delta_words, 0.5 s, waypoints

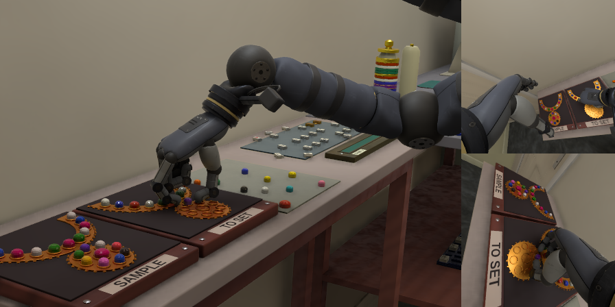R -53 338 993, 0 100 0, -90 0 -43, 11, tips 17 28 107, 18 63 108, 7 44 65, -10 41 58, -22 41 53. L -75 -6 886, 0 100 0, 95 0 -31, 96, tips 15 12 123, 21 -106 124, 4 -106 125, -13 -107 122, -28 -104 102. Camera 360, 1 25 97, 100 -4 0

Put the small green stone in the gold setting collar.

R right 12 up 26 away 55 cw 11 close 1t500501499i500501500m499500509r500499506l501499506 L right 0
